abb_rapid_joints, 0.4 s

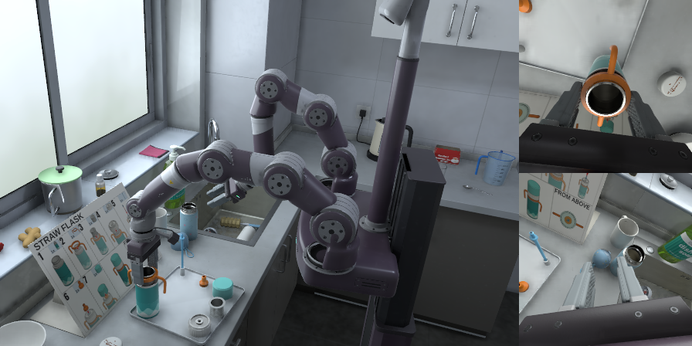R joints 2 28 27 132 0 -59 149, 464 -203 230, 78 -3 -62, 29 -87 41, 34. L joints -6 55 21 59 0 46 -3, 568 132 147, -1 0 -100, 16 99 -1, 65. Torso joints 836. Base. Camera 104 1162 995, 13 -90 -42, -98 -18 6
T_ROB_R: MoveAbsJ [1.9,28.1,26.7,131.9,0.0,-58.5,148.8], vmax, fine, tool0;
T_ROB_R: g_MoveTo 33.5;
T_ROB_L: MoveAbsJ [-6.3,54.9,20.7,59.0,0.4,45.6,-3.4], vmax, fine, tool0;
T_ROB_L: g_MoveTo 64.7;
Set_torso [836.3];
Set_base [0.0,0.0,0.0];

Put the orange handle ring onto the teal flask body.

T_ROB_L: MoveAbsJ [-6.3,56.2,20.9,58.4,0.5,44.7,-3.4], vmax, fine, tool0;
T_ROB_L: g_MoveTo 54.9;
